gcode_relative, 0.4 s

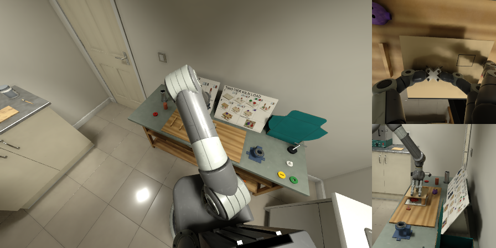R 588 -65 97, -2 -3 -100, -57 -82 3, 30, tips 0 -29 158, 30 116 164, 0 24 160, -30 119 162. Base. Camera 13 144 906, 60 -10 -80, -17 -99 0

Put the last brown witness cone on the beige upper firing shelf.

G91 G1 X0.0 Y0.0 Z0.0 A0.0 B0.0 C0.0 S37.3
M100 (thumb) 0.0 0.2 -0.2
M100 (index) 0.0 7.7 -6.5
M100 (middle) 0.0 2.1 1.0
M100 (ring) 0.0 5.1 -4.1
